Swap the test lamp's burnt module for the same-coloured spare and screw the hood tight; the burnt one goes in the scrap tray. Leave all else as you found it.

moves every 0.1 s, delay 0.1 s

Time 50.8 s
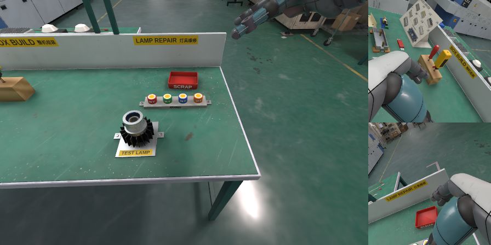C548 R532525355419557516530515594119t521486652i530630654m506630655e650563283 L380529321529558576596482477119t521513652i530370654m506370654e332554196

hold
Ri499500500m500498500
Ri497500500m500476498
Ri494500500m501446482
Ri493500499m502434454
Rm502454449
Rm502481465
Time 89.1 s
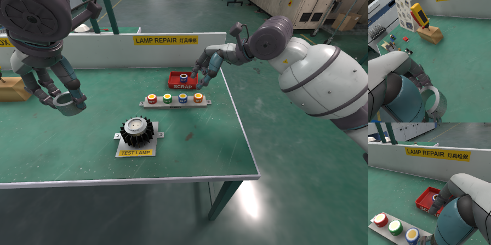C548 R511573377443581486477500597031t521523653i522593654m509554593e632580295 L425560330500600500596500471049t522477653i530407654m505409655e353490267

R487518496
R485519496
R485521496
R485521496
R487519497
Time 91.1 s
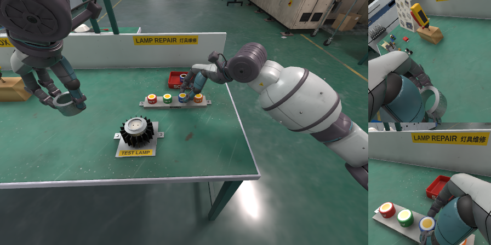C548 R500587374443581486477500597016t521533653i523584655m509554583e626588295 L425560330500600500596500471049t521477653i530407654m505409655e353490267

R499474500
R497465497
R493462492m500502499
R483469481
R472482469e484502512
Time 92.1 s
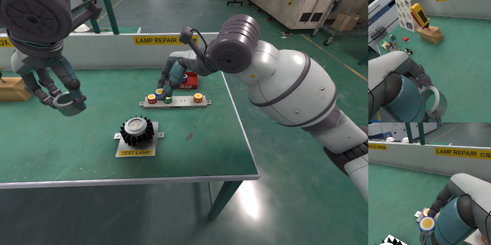C548 R480568352443581487477500597017t521533653i523584655m509556579e615585306 L425560330500600500596500471049t521477653i530407655m505409655e353490268

R465499460
R468501464
R473505469
R484512481
R494518492
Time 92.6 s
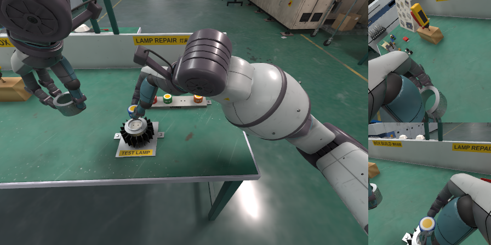C548 R465569333443581487477500597017t521533653i523584655m509556579e601589312 L425560330500600500596500471049t521477653i530407655m505409655e353490268

R499513498
hold
R500500500
hold
hold
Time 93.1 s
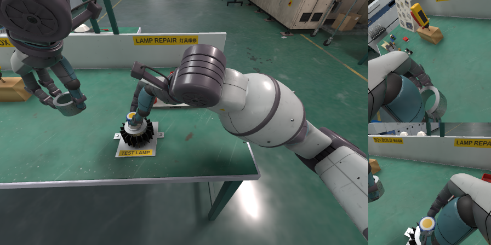C548 R464574332443581486477500597017t521533653i523584655m509556579e600592311 L425560330500600500596500471049t521477653i530407655m505409655e353490268

R501502500
R501503499
R501505499
R500505500e500506496
R500505500
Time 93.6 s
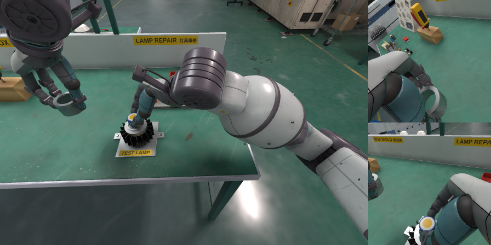C548 R464575332443581486477500597017t521533653i523584655m509556579e601592310 L425560330500600500596500471049t521477653i530407655m505409655e353490267

R500505500
R500505500
R500505500
R500505500
R500505500
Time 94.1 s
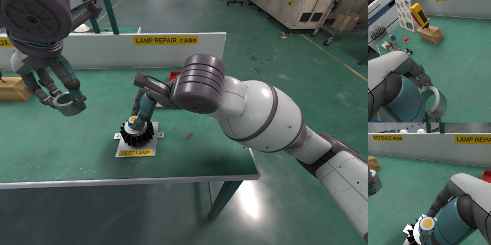C548 R464578332443581486477500597017t521533653i523584655m509556579e601595308 L425560330500600500596500471049t521477653i530407655m505409655e353490267

Lt503476495
R500500500
hold
R500500500
hold
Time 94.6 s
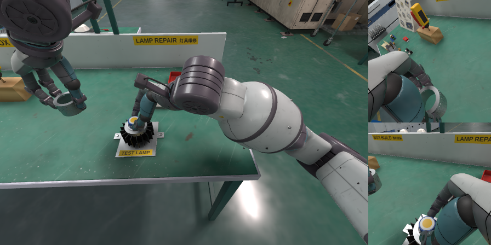C548 R464578332443581486477500597017t522533653i523584654m509556579e601595308 L425560330500600500596500471049t521477653i530407655m505409655e353490267

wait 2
Rt501506499i501495499
Rt500501500i500499500
Rt500499500i500501500
hold
Rt500499500i500501500
Rt500499500
Rt500496500i499504500
Rt500492500i499507500m500499505
Ri499507500m500498509
Rt500495500m500498509
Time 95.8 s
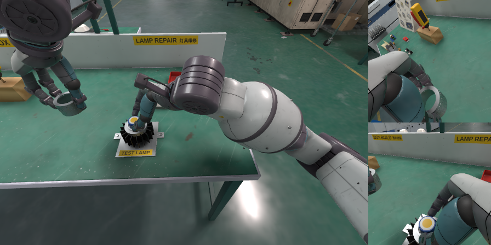C548 R464578332443581486477500597025t521527653i522589655m509556580e601595308 L425560330500600500596500471049t521477653i530407655m505409655e353490267

Rm500500507
R504494501m500500505
R510486502
R516481503m500500502 Lt503475495i498517497m501508498
R519479504
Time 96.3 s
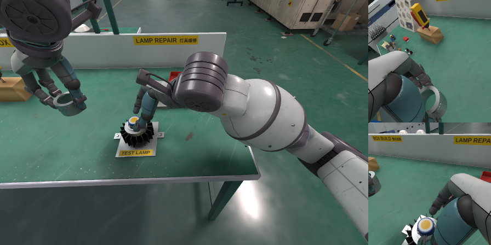C548 R466576332443581486477500597031t521523653i521594655m509554592e603593308 L425560330500600500596500471049t521477653i530407655m505409655e353490267

R525480504 L507500500
R532481505 L517501501
R540483506 L530502501
R546485506 L541502502e529487532
R548487505 L547502502e536485536
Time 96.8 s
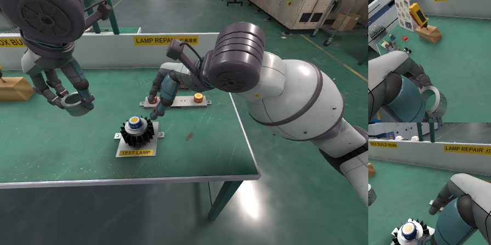C548 R480566335443581486477500597031t521522653i521594655m509554592e616585306 L431561330500600500596500471049t522477653i529407655m506409655e357488273

R548487505 L550503501e540488538
R548487506 L548504501e540492536
R548487506 L546505502e539494533
R546487505 L536509502e531498526
R543489505 L524516500t501476495m501507498e522504520
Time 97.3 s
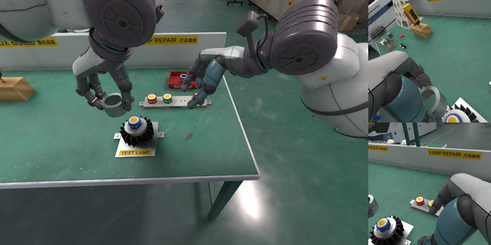C548 R505559338443581487477500597031t521522653i521594655m509554592e638576291 L456563331499600500596501471049t522478653i529407655m506409655e377482292

R534490504 L511520500e511509513
R524493503 L503521500e503510508
R513496502 L500516500
R505499501
L500501500
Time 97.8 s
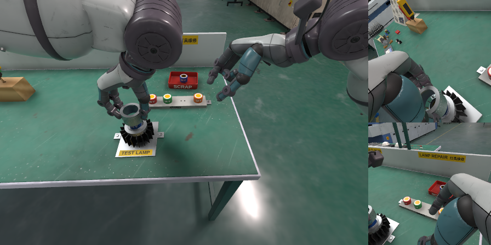C548 R521554339443581486477500597031t521522653i521594655m509554592e651568278 L462572331500600500596500471049t522478653i529407655m506409655e384486299

hold
hold
L499501500
L499503500
L499505500
L499506500
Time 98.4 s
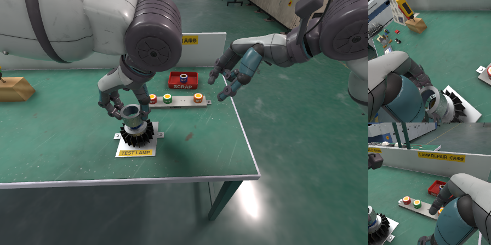C548 R521555339443581486477500597031t521522653i521594655m509554592e651568278 L462573331500600500596500471049t522478653i529407655m506409655e384487299

L499506500
L500506500
L500505500
L500505500
L500505500
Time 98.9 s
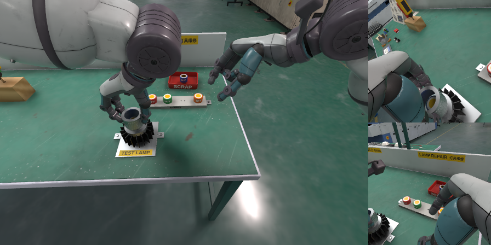C548 R521555339443581486477500597031t521522653i521594655m509554592e651568278 L462576331500600500596500471049t522478653i529407655m506409655e384489300

L500506500
L500506500
L500506500
L500500500
hold
